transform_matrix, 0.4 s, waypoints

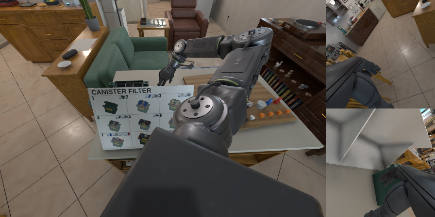R 312 -544 953, 19 -5 -98, 28 96 0, 65, tips 13 1 105, 20 78 106, 5 78 106, -9 34 55, -18 32 50. L 514 242 1244, 0 0 -100, -100 0 0, 81, tips 13 10 103, 18 -89 104, 3 -90 105, -11 -90 102, -24 -88 86. Base. Head -63 52. Camera 86 -69 1404, 28 -55 -78, -89 -45 0
right matrix: -0.941 0.283 0.187 0.312 0.278 0.959 -0.050 -0.544 -0.194 0.005 -0.981 0.953; gripper: 0.065; thumb: 0.013 0.001 0.105; index: 0.020 0.078 0.106; middle: 0.005 0.078 0.106; ring: -0.009 0.034 0.055; little: -0.018 0.032 0.050
left matrix: 0.000 -1.000 -0.002 0.514 -1.000 0.000 0.001 0.242 -0.001 0.002 -1.000 1.244; gripper: 0.081; thumb: 0.013 0.010 0.103; index: 0.018 -0.089 0.104; middle: 0.003 -0.090 0.105; ring: -0.011 -0.090 0.102; little: -0.024 -0.088 0.086
base: 0.000 0.000 0.000
head: -1.101 0.901

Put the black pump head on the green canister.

right matrix: -0.953 0.226 0.203 0.303 0.222 0.974 -0.043 -0.550 -0.207 0.004 -0.978 0.938; little: -0.017 0.032 0.050
head: -1.099 0.901
